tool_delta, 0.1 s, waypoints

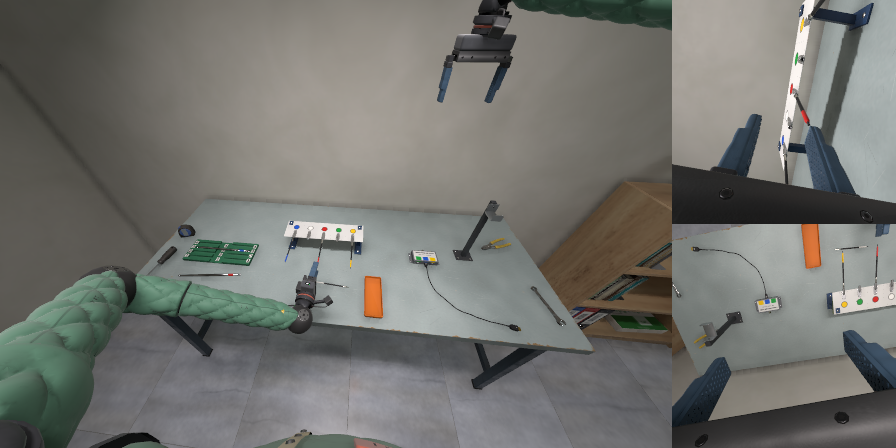R 328 140 637, 0 100 0, -100 0 4, 110. L -83 731 543, 19 1 98, -8 100 0, 44. Camera 881, 0 67 74, 100 0 0

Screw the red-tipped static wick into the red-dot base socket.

done
